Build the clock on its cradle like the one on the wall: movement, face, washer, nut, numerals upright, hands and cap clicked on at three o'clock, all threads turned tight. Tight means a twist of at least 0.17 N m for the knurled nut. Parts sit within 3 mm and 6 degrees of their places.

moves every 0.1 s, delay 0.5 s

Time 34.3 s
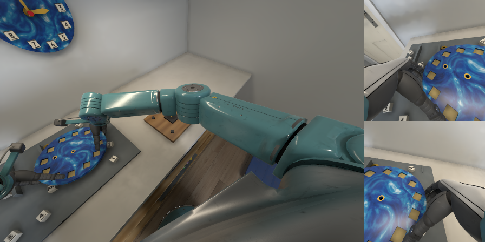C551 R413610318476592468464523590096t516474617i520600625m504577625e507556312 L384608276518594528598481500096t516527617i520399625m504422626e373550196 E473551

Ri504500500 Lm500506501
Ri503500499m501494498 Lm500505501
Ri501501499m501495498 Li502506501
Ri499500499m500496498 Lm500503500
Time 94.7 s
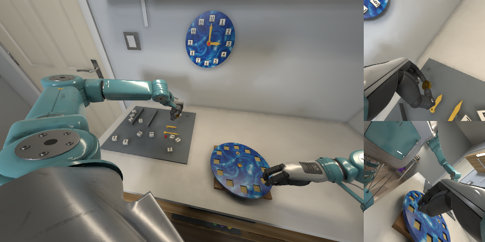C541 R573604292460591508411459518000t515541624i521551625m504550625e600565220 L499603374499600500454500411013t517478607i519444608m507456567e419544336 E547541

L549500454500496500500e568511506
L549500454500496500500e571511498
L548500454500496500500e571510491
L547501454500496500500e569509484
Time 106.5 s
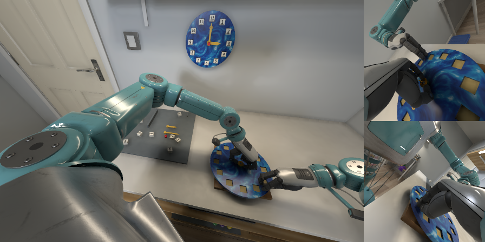C541 R573612292460591509411459519000t512544620i524550626m504551626e597569220 L560616314499600500434500575008t518470606i518438608m507456564e476551343 E547541

Rt503517494i498489495m501494497 L499500500501549500500
Ri498491496m501494497 L500500500501537500500
Rt504514495i497495497 L500500500501522500500
Rm502493497
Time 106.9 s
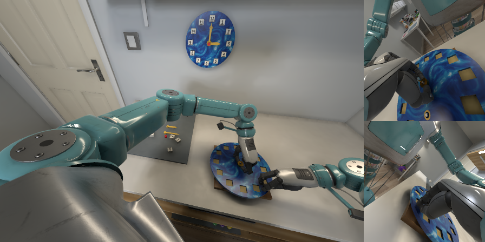C541 R573612292460591508411459519000t512543620i523548625m503550625e597569220 L560616314500600499499501600008t518470606i518438608m507455563e495556334 E547541

Rt504514495
Ri497495497
Rt503512495i498494497
Rt502504498i499499499m500495498
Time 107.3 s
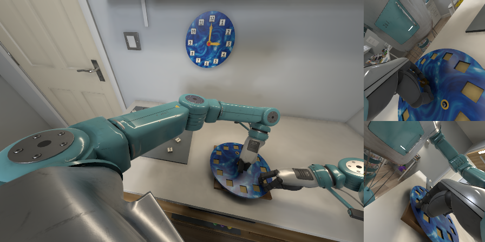C541 R573613292460591508411459519000t512547620i523542623m503550625e597569220 L560616313500600498552501586008t518470607i518438608m507455562e508555324 E547541

Rt501496501i500504502m500498499
Rt500494501i499505502
Ri500504502m500499500 Lt499497498i501507497
Rt500495501 L500500501502498500500t500499499i501503499
L500500501502495500500t500501500i500499500
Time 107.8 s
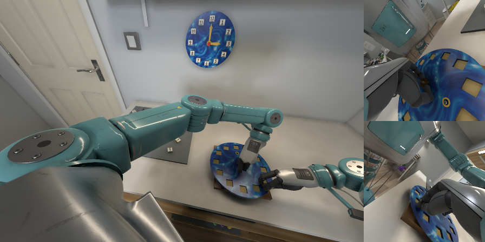C541 R573613292460591509411459519000t513549621i523543623m504551626e597569220 L560616313500600498553501585008t518470607i518438608m507455562e509555323 E547541

Ri501503501 L500500501501490500500
Rt500496501 L500501501501484500500t500502500i500498500
L500501501501470500500t500502500i500498500e474499522
Rt500496501 L500501502501454500500t499504500i499496500
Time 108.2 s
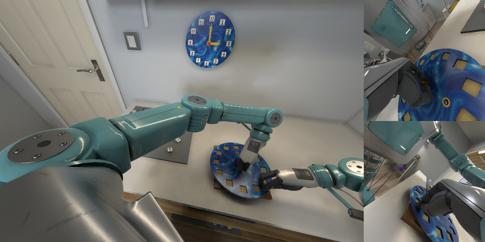C541 R573613292460591509411459519000t512547621i523547624m503551625e597569220 L560616313500600499553501585009t518470607i518438608m507455562e509555324 E547541

Ri502504501m500499500 L499500503500444500500t499504500
Rt500496501m500500501 L499500502500442500500e445497529
Rt499496501 L499500502500444500500t500500499i500498499m500501505
Rt499496501 L500499501500448499500m500502507e460482517
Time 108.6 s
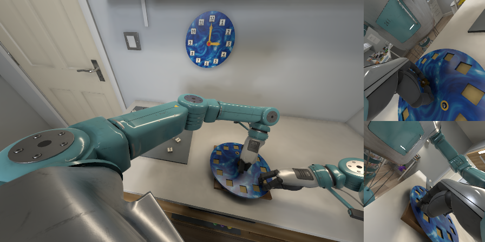C541 R573613292460591509411459519000t512546620i523546624m503551626e597569220 L560616313500600500535500594012t518472607i518436608m507455562e502555329 E547541

Ri502506502 L500499501500453499500t500498500m500501508e475466512
L500500501500462499500m499501507e487463507
Rt499496501 L499500501499468499500t500499500
L499500500499471500500m500500503
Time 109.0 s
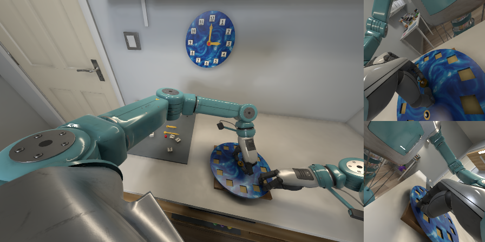C541 R573612292460591509411459519000t512545620i523545624m503551626e597569220 L560616314499600501449499586017t517476607i517433608m507455563e481554341 E547541

L499500499499470500500
Rt500500501i500501501m499500500 L500500499500468500500
Rt502508497i499496498m500497498 L500500501500465500500m500500501
Rt503516494i498490495m501494496 L501500502500462499500
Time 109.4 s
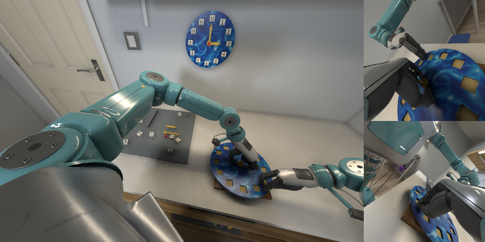C541 R573612292460591509411459519000t512545620i523547624m503551626e597569220 L560616315500600501412499547015t517475607i517432607m506457572e475541344 E547541

Rt503515494i497490495 L501500501500455499500e515517495
Rt503514495m501493497 L501500501500447500500
Ri497495498m501493497 L501500500500442500500e539515485
L499500499501443500500
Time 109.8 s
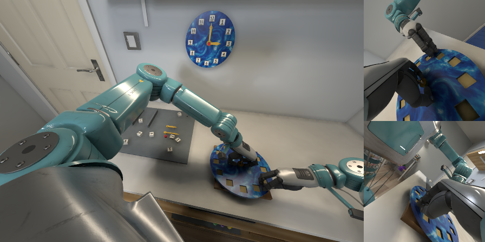C541 R573612292460591509411459519000t512545621i524548625m503550625e597569220 L559616314499600500400499497015t517474606i517432607m507457574e474542345 E547541

Rt503510496i496494498m502493497 L499500499501455500500
Rt503510496i496494497 L499501499500469501500
Rt502507497i496495497m502494497 L500501500500483501500
Rt501500500i498499499m501496498
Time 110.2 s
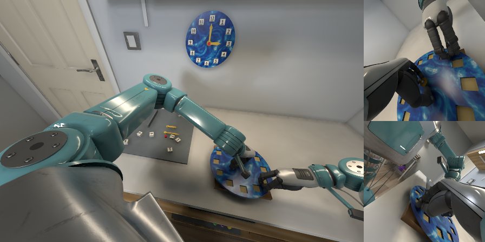C541 R573613292460591508411459519000t514550620i524544623m502550625e597569220 L559616314500600499428499430015t517474606i517432607m506457574e484549341 E547541

Rt500492502i499503501m501499500
Rt500492502i500503501
Rt499493502i501503501 Lt500497500i500503500
Rt499493502i501503501m500499500 L500500500500503500500t500495500i500505500
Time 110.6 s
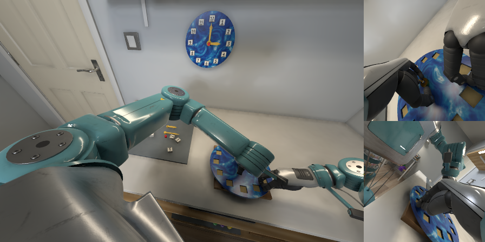C541 R573613292460591509411459519000t514551620i523545624m503551625e597569220 L559615314501600499469500405015t517474606i517432607m506457574e494555335 E547541

L500500500500507500500
Rt498493501i502503501 L500500500500512500500i500505500e493493506
Ri502504502 L500501501500519500500t500502500i500501500
Rt498493501 L501501501500534500500t500500499i501503499m500500499
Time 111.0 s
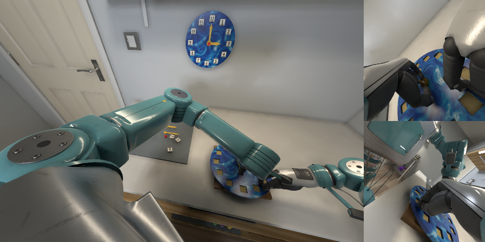C541 R573613292460591509411459519000t513549620i522547624m504551625e597569220 L559616314500600500471500404014t517474606i517432607m506457574e495555334 E547541

Rt498493502 L501501501500549500500t500497498i501504497m500500497e463485518
Ri502504501 L500500501499557500500t500495498i501505497
Rt497493501 L500500500499557500500t500494498i501507497m500500497
L500500500500549500500i501507498m500500497e478482507
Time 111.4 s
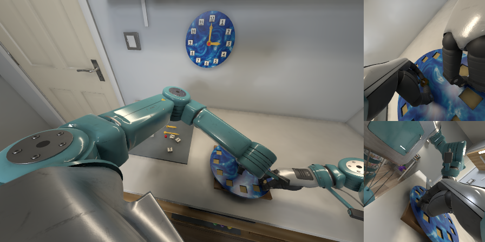C541 R573612292460591509411459519000t513549619i523547624m503551625e597569220 L559615314500600500458500409009t517470607i518436608m506457574e491552337 E547541

L500500499500540500500m500500497e493474503
L500500499499536500500m500500497
L500500500499533500500m500500497
L500500500499528500500m500500497
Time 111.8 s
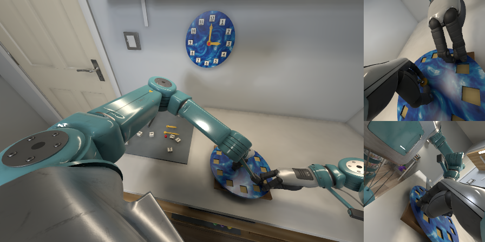C541 R573613292460591509411459519000t514547619i524548625m503550625e597569220 L559616314499600500409499459008t518470606i518436607m506457572e476546344 E547541

Rt500500501i501503501m500499500 L501500500499526500500e502508500
Rt501508499i499497499m500496498 L501500500500526500500m500500497e497526501
Rt503516496i498492497m501493497 L500500500500529500500e499537499
Rt503517495i497491496 L500500499500537500500e507540495
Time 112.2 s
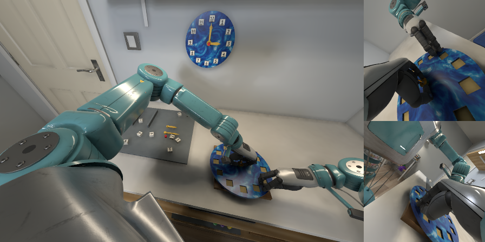C541 R573612292460591509411459519000t511542619i524547625m504551625e597569220 L559616314500600501403499524008t517469606i518436608m506457568e475536344 E547541

Rt504515495 L500500499500545500500m500499498
Rm501492496 L500500500500552500500
L500500499500556500500
L499500499500558500500
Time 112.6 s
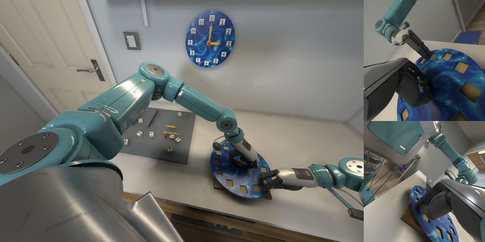C541 R573613292460591509411459519000t512545620i524546624m503551625e597569220 L560616314500600501416500554008t518469606i518437608m506456565e476545344 E547541

Ri496495497 L499500499500558500500e553497467
Rt503511495m501492496 L499500499501548500500
Rt502503499i497500500m501495498 L499500500501535500500e530492477
Rt501495502i500504502m501498500 L499500500501520501500
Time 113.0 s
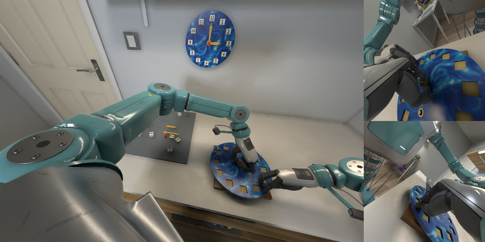C541 R573612292460591509411459519000t513549620i524543623m504551626e597569220 L560616314500600500470500595008t517469606i518437608m506456563e489554337 E547541

Rt501494502i501504502m500498500
hold
Rt501496501
Rt501496501i501503501m500499500
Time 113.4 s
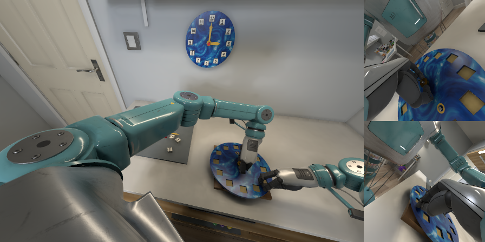C541 R573613292460591509411459519000t513549620i522544623m503552625e597569220 L560616313501600499543501590008t518470606i518437608m506455562e507553325 E547541

hold
Rt500496501
Ri501503501
Rt500496501 Lt500496498i501505498
